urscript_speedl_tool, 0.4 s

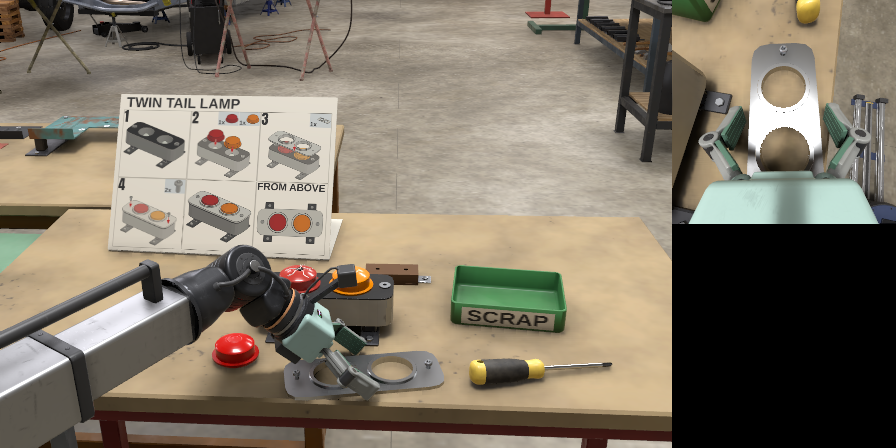R 33 593 877, 73 67 9, 12 0 -99, 96. Camera 604, -1 39 92, 100 2 0

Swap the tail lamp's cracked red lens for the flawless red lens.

speedl(in_tool([0.088, -0.017, -0.094, 0.03, 0.00, -0.03]), a=5)
rq_move(0)
